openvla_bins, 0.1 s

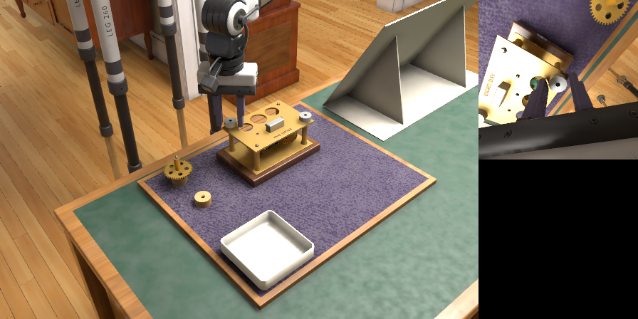R -19 -82 1034, 4 78 63, -99 -5 12, 32. Base. Camera 697, -4 -78 -63

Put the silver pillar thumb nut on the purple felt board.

128 128 128 130 161 155 75 128 128 128
